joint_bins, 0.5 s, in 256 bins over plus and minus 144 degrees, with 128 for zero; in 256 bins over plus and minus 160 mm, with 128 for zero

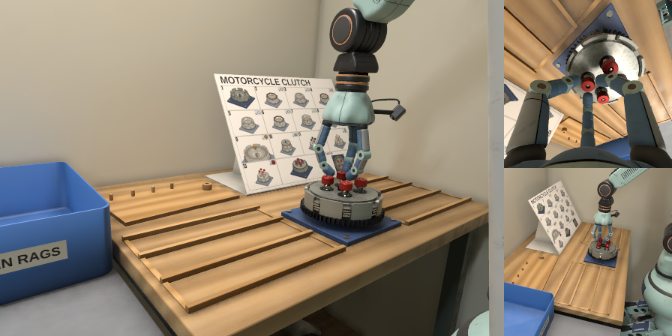R joints 0 -6 129 1 45 -118, 306 5 93, 0 1 -100, -47 88 1, 28, tips 0 -22 146, 19 11 146, -19 11 147. Torso joints 166. Base. Camera -197 486 258, 85 -47 -24, -48 -88 4

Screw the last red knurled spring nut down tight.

128 128 128 128 127 88 49 128 128 128 128 128 128 128 128 128 128 128 128 128
